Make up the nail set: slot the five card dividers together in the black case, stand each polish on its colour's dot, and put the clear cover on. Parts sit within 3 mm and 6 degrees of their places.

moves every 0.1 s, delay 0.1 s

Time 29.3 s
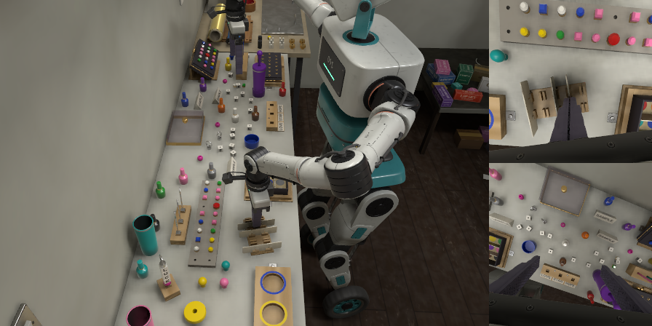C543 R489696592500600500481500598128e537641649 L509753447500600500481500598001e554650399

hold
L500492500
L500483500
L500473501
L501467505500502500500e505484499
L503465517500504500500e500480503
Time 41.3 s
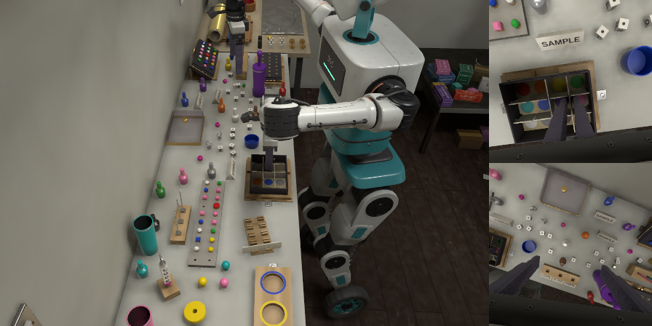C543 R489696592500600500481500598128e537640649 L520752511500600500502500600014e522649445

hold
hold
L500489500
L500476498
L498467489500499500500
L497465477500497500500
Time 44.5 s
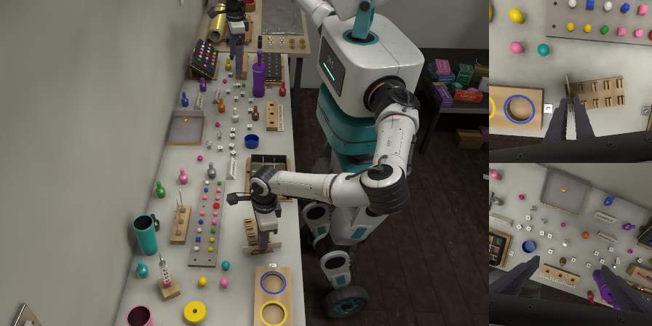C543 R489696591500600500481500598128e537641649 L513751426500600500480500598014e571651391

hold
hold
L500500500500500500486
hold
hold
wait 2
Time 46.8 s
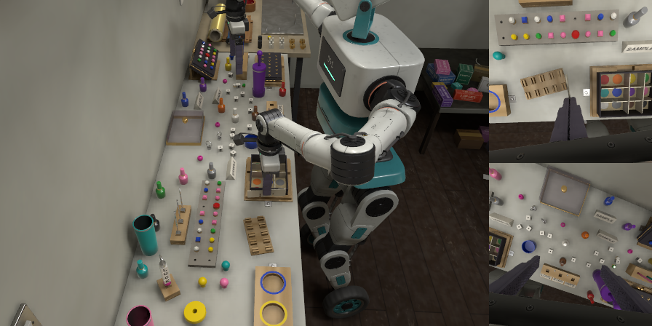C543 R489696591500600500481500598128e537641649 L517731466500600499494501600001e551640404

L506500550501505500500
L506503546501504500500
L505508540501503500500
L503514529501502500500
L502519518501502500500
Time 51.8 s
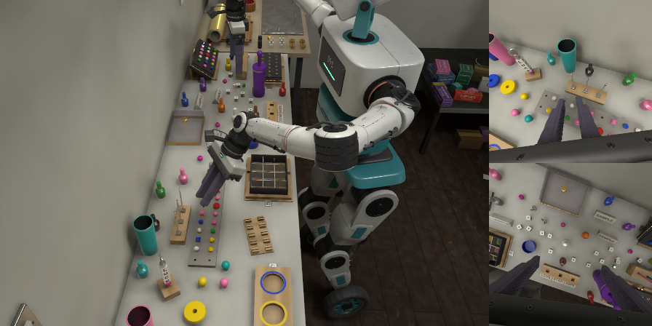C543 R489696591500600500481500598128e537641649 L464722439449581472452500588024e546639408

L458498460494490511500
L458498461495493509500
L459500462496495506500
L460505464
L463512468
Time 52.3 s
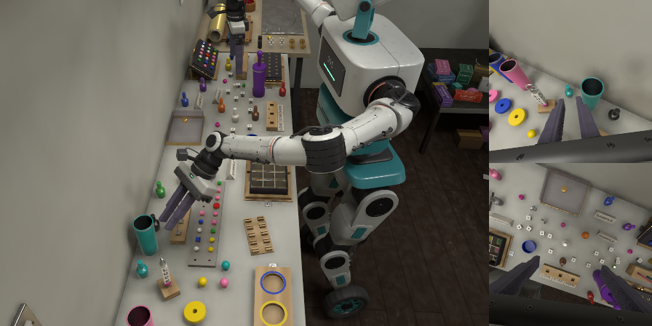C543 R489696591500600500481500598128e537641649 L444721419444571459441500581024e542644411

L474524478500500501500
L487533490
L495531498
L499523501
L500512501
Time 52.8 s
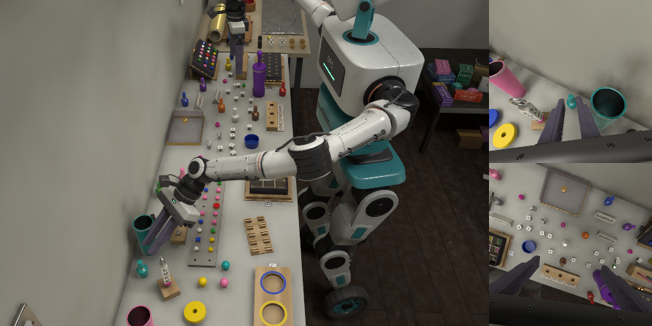C543 R489696592500600500481500598128e537641649 L434736410443571458441500581024e536655416

hold
hold
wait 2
L495507497
L490514493
L487518490
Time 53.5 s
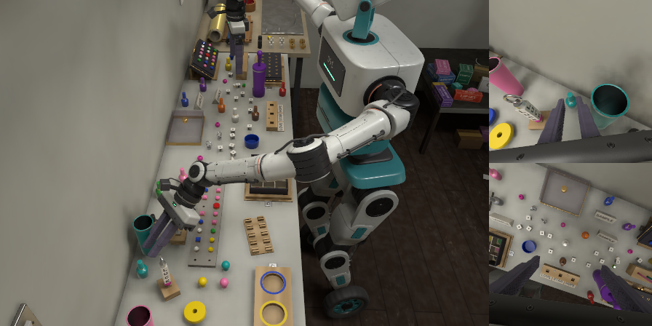C543 R489696592500600500481500598128e537641649 L434738409443571458441500581024e536656417

L486517489
L488514492
L492510495
L496505497
hold
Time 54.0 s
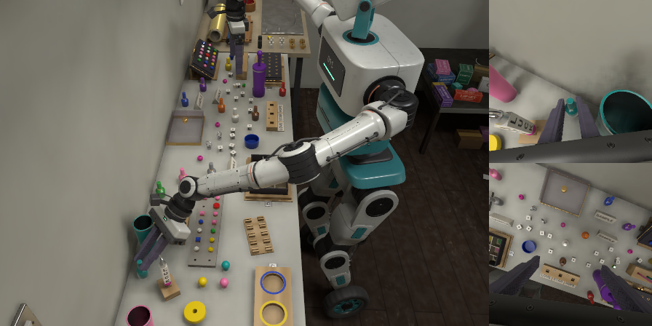C543 R489696592500600500481500598128e537641649 L427746405443571458441500581024e532664423

hold
L500500500500500500476
hold
hold
hold
hold
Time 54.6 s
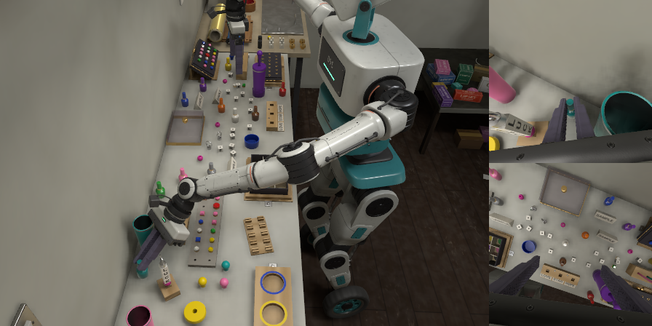C543 R489696592500600500481500598128e537641649 L427746405443571458441500581014e532665423

hold
L500492500
L500482500
L500470499
L502462501
L512459506e512467484
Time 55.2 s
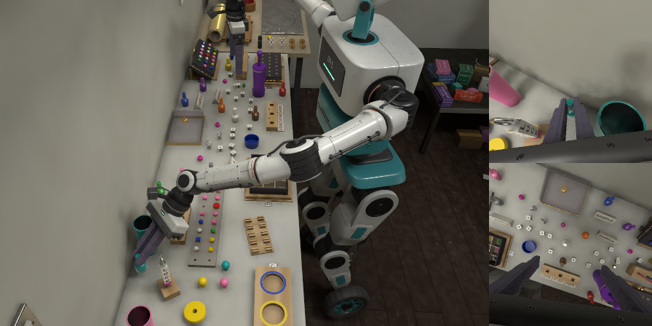C543 R489696591500600500481500598128e537641649 L427735405443571458441500581014e534657419

L524463513
L537476519
L545490524500498500500
L550498524500487499500
L552500522500476499500
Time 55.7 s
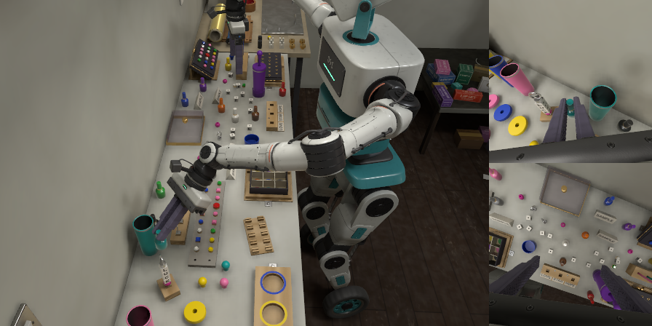C543 R489696591500600500481500598128e537641649 L445723414444571457438499579014e542646410

L552500524499471500500
L553501525499469500500
L552501528500468499500
L550501531500469499500
L549501535500469499500e479506533
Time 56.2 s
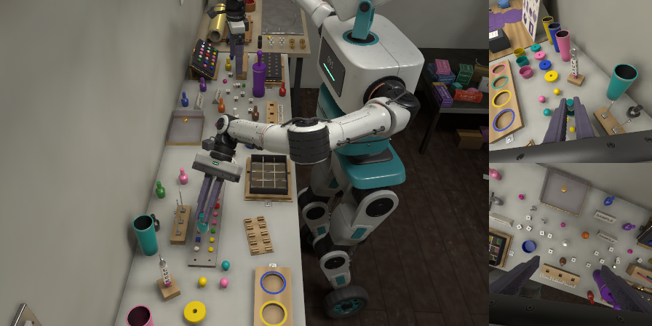C543 R489696591500600500481500598128e537641648 L475723430479571433405500530014e533646422

L548501538500469500500e480498538
L546501541500468500500e482492542
L543501543500468499500e485489544
L540500546501469499500e488490543
L539501548500469500500e492497535
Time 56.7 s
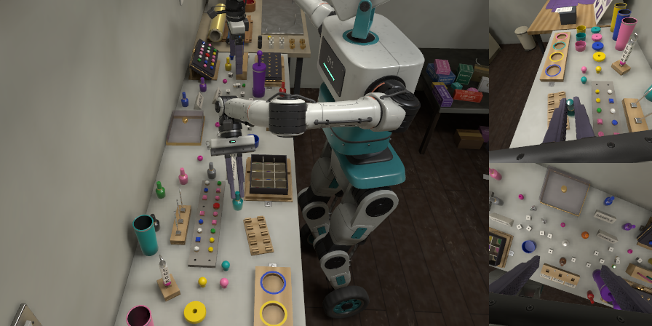C543 R489696592500600500481500598128e537641649 L497723450516571431402500478014e525643439

L537500549500469500500e494500531
L536501550500470500500e495503527
L533503548500471500500
L529506543501474500500
L522513532501478500500
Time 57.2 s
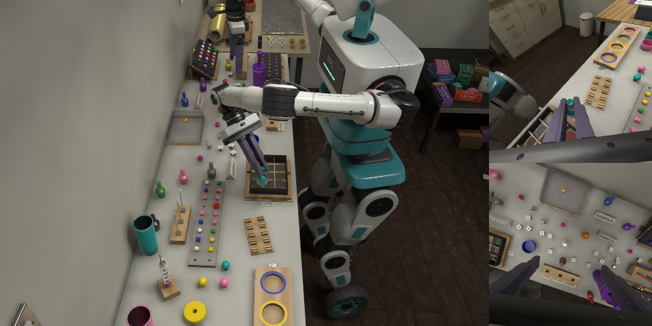C543 R489696592500600500481500598128e537640649 L516724477550570450429500429014e521643455

L515519521500482500500
L508519511500488500500
L502516505501494500500
L500509501
hold
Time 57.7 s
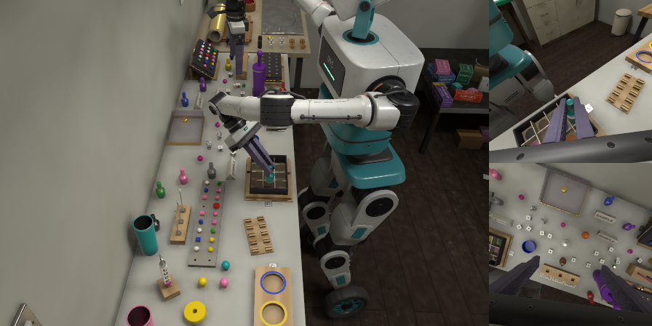C543 R489696592500600500481500598128e537641649 L521732485561571464448500414014e520651456

hold
hold
L499505500
L499510500
L499514500
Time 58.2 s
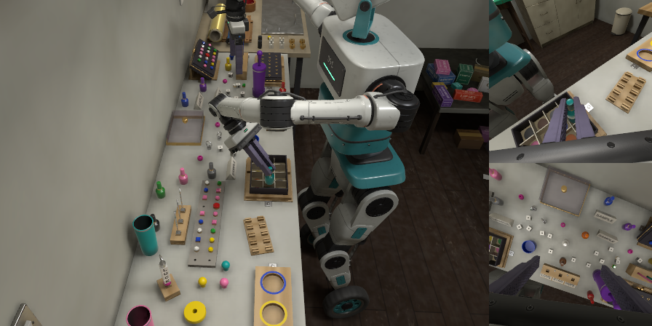C543 R489696592500600500481500598128e537641649 L521735485560571463448500415014e520653456

L499516500
L500516500
L500516500
L500513500
L500510500500500500511
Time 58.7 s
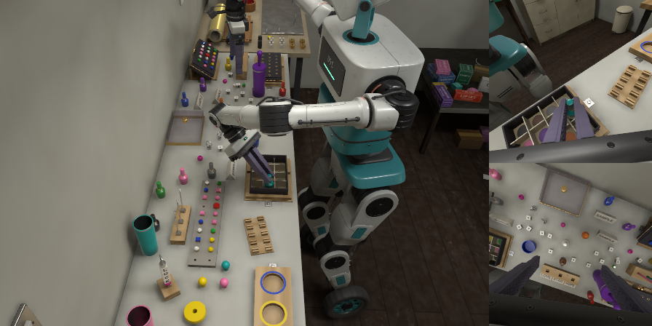C543 R489696592500600500481500598128e537641649 L521743485561571463448500415014e520658458

L500505500
hold
hold
hold
hold
L500488500500500501500
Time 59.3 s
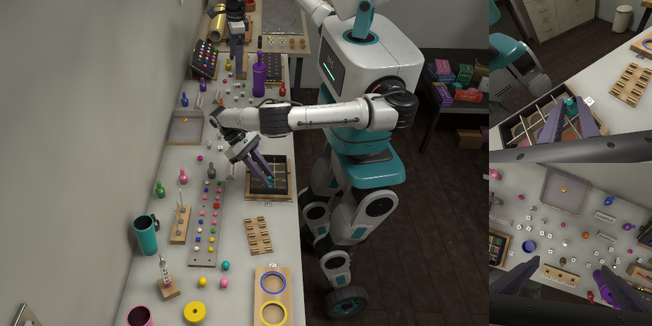C543 R489696592500600500481500598128e537641649 L521744485561571463448500415025e520660458

L497477500501500502500
L481475500505498508500
L464479499509496515500
L451488498511496518500e504476481
L444498499511496519505
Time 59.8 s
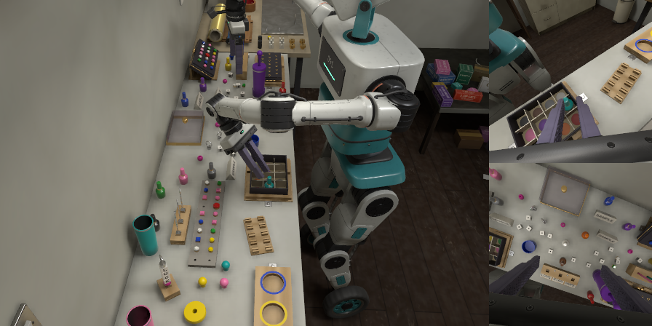C543 R489696591500600500481500598128e537641649 L510734485549583472451500413025e521647450

L440503498511496520500
L439502498511496520500
L439502497511496520500
L439502498510496520500
L439501498510496521500
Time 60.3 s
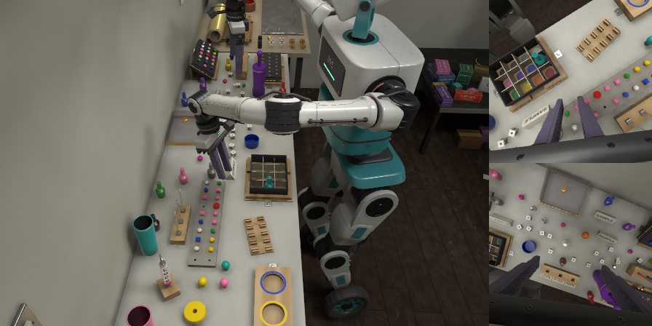C543 R489696591500600500481500598128e537641649 L477735483516598493458500409030e523646443

L439500498510496522500
L439500497509496521500
L440501497508496521500
L446502498508497519500e500509498
L454503498507497517500
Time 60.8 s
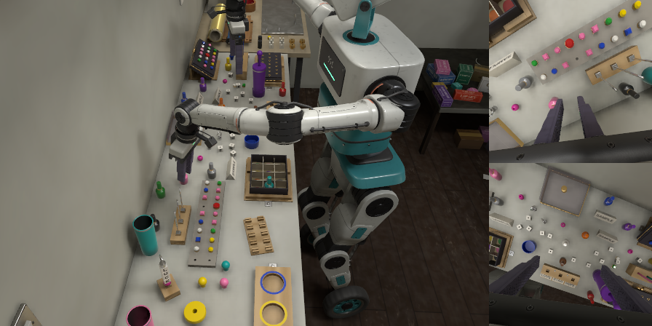C543 R489696592500600500481500598128e537641649 L444735481477597509465500406030e523651440

L467507499505498513500
L480510501503499509500
L491508501502499505500
hold
L501501500500500501500
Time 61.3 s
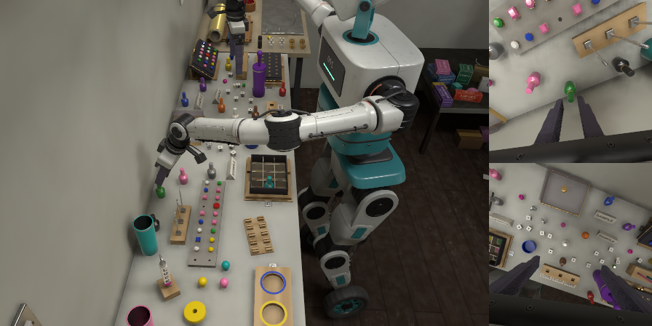C543 R489696592500600500481500598128e537641649 L431737480461591514467500406030e523655440

hold
hold
L497507501
L494514502
L492517503
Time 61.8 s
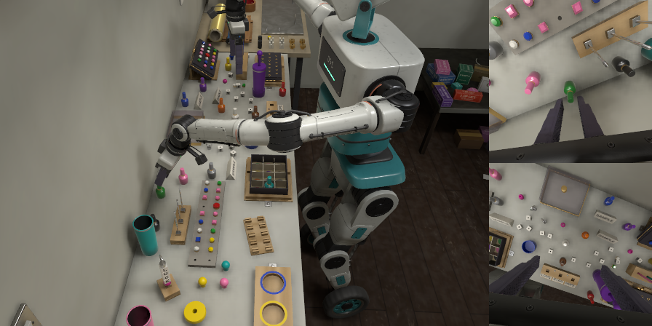C543 R489696591500600500481500598128e537641649 L431739480460591514467500406030e523656441

L492516503
L494514503
L496511502
hold
L499501500
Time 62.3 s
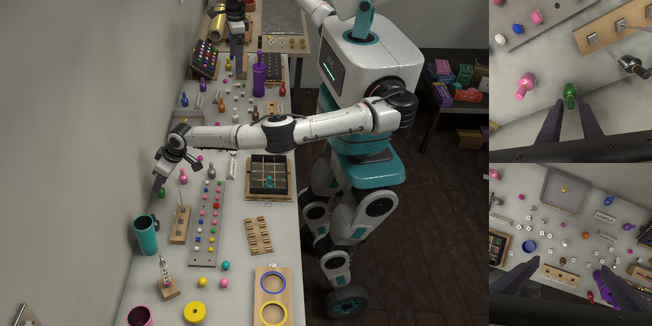C543 R489696592500600500481500598128e537641649 L427747481460591514467500406030e522663447

hold
L500500500500500500470
hold
hold
hold
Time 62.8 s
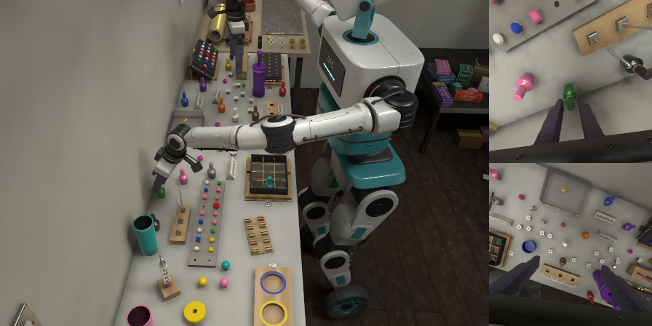C543 R489696592500600500481500598128e537641649 L427747481460591514467500406015e522664448

hold
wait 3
L499491500
L500482500500501500500
L503471502500507500500
L509464506500515500500
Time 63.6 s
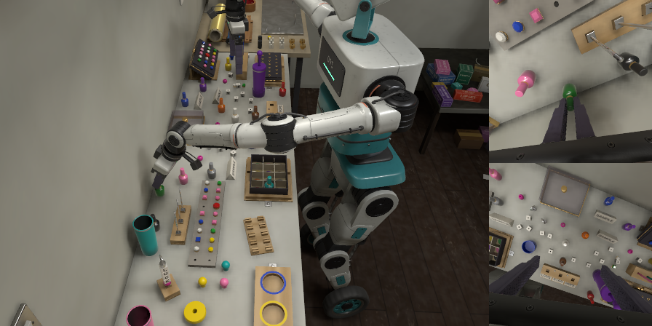C543 R489696592500600500481500598128e537641649 L427743481460591514467500406014e522661447

L521462510500523500500
L535466516500527499500
L545476520500528499500
L551486523501529499500
L554494524501529499500
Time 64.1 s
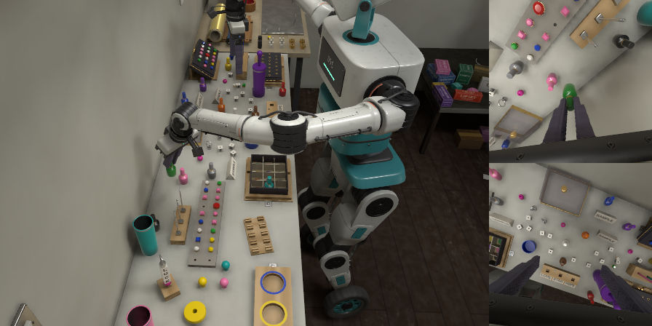C543 R489696591500600500481500598128e537641649 L441726488469591528431499427014e526651433

L555498523500529499500
L555501523500529499500e508500486
L555502522500529499500e506499490
L555501522500529499500
L555500522501529499500
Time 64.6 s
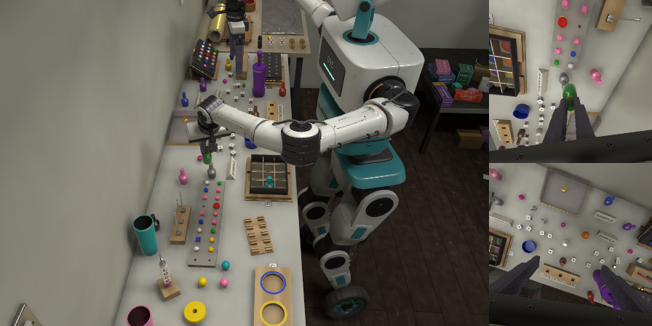C543 R489696592500600500481500598128e537641649 L473724502490591541402499479014e532649422

L556501522501529499500
L555502520500529499500
L550502518500527499500
L545505516500524499500
L534513512500521499500e494505510
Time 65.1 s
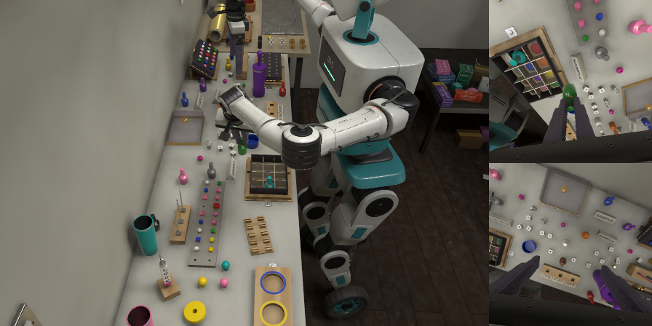C543 R489696592500600500481500598128e537641649 L499724513511591541404500527014e532652423

L522519508500517500500
L511519504500510500500
L504515501500505500500
L501508500
hold
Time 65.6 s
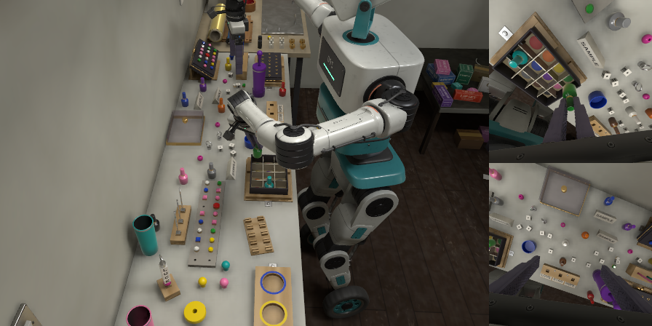C543 R489696592500600500481500598128e537641649 L511733517522591536414500552014e529656427

hold
hold
L500505500
L500510500
L500514500
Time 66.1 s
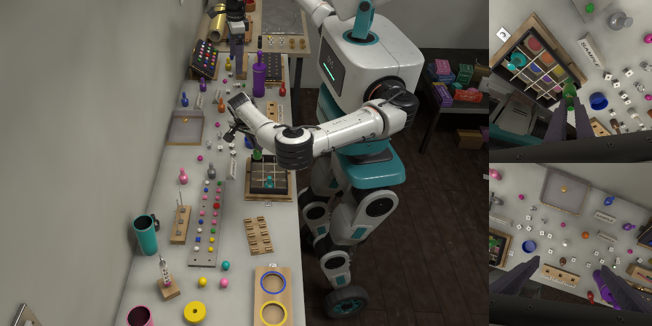C543 R489696592500600500481500598128e537641649 L511736517522591536415500552014e529658427

L500516500
L500517500
L500515500
L500512500
L500510500500500500511
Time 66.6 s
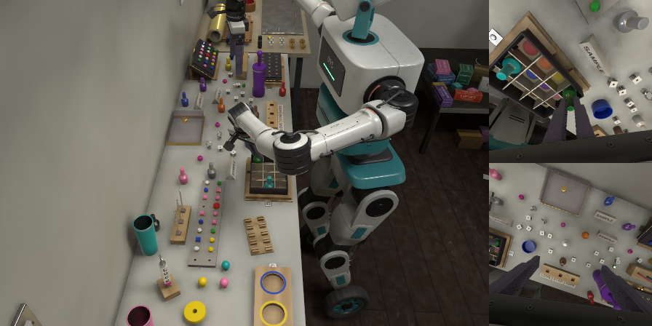C543 R489696592500600500481500598128e537641649 L511744517522591536414500552014e529662428

hold
L500501500
hold
hold
L500500500
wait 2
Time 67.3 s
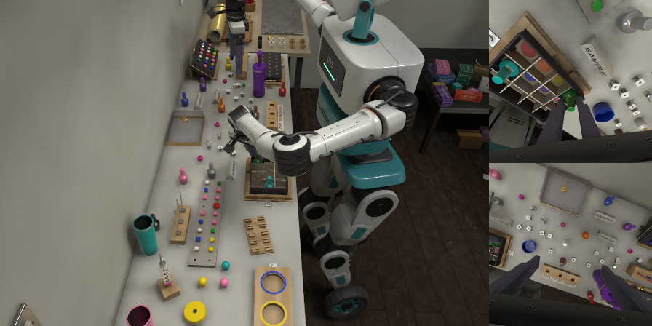C543 R489696592500600500481500598128e537641649 L511745517522591536414500552025e528663428

L500488500
L499475500500497500500
L494463497500489500500
L488456492500480500500
L478457484500475500500e514470478
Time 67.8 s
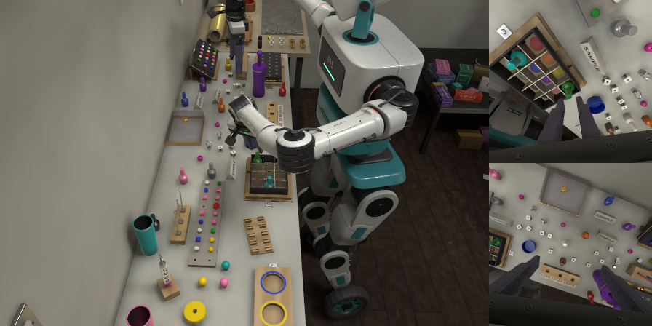C543 R489696592500600500481500598128e537641649 L508730515515591539407500537025e531655423

L469463476500474499505
L463473470500474499500
L458483466500473500500
L456491464500473500500
L456496462500474500500
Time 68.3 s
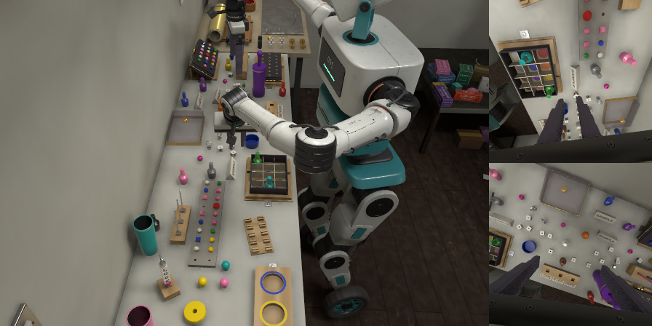C543 R489696591500600500481500598128e537641649 L490717501497591542400500492029e538647415

L456499462500474500500
L456500462500474500500e505495495
L456501462499474501500
L455500461499473501500
L456501461499473500500
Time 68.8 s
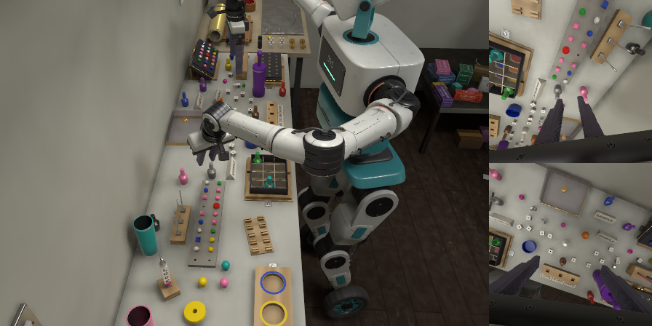C543 R489696592500600500481500598128e537640649 L464717477475591534420501440030e542645411

L456501461499474500500
L457505461500474501500
L458509461500474501500
L460517463499474501500
L464526467499474501500
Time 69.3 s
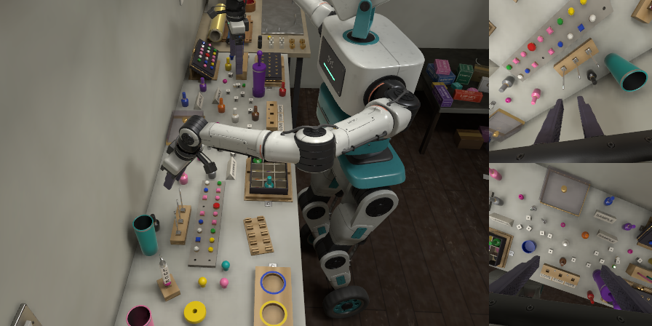C543 R489696591500600500481500598128e537640649 L443720457463591520454501411030e538646415

L474533475499476501500
L484535484499480500500
L491530492499485500500e492510514
L496522497500489501500e494505509
L499512499500494501500
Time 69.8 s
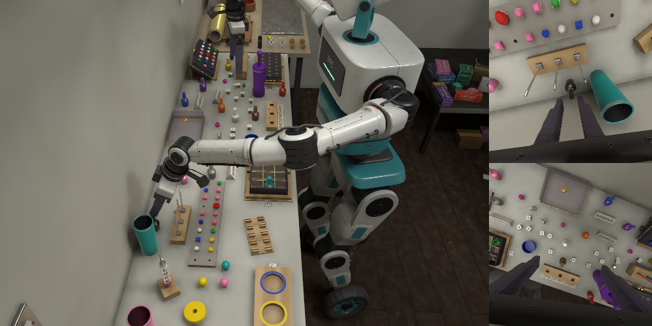C543 R489696592500600500481500598128e537640649 L433737446458591504492500400030e530654425

hold
hold
hold
L497506500
L494513500
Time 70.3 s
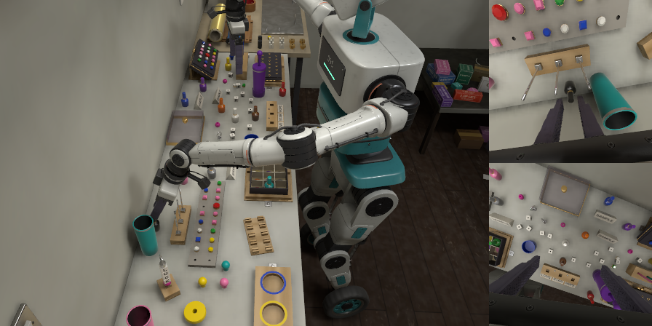C543 R489696592500600500481500598128e537640649 L432738446458591503493500400030e530654425

L492517501
L492516501
L494514501
L495510501
L497505500
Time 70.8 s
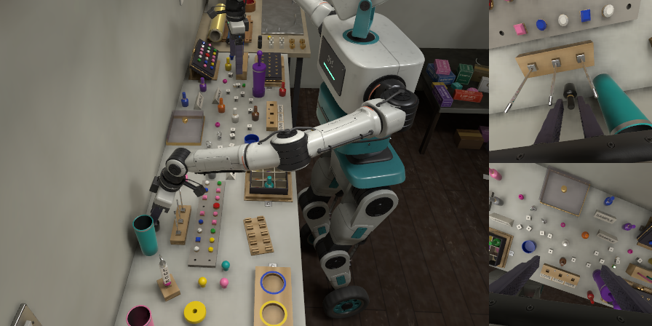C543 R489696592500600500481500598128e537640649 L428747446458591503493500400030e527662431

hold
hold
L500500499500500500470
hold
L500500500
hold
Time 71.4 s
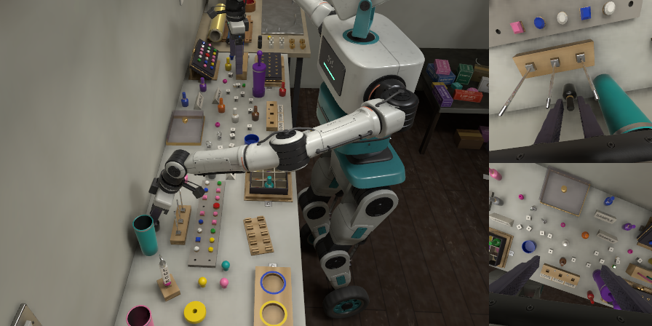C543 R489696592500600500481500598128e537640649 L428747446458591503493500400018e527662432

hold
hold
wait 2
L500491500
L500481500
L501470502500503500500
